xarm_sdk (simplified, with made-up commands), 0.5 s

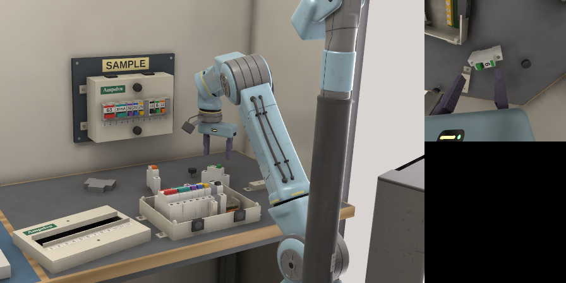R 564 -240 112, 0 1 -100, 97 26 0, 56. Base. Camera -511 980 621, 63 -72 -28, -75 -66 4
arm.set_servo_cartesian([563.9, -239.7, 112.1, 179.8, -0.3, 105.2])
arm.set_gripper_position(663)
base.move(0.0, 0.0, 0.0)

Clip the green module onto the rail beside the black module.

arm.set_servo_cartesian([567.0, -242.8, 101.6, 179.9, 0.1, 106.5])
base.move(0.1, 0.1, 0.0)
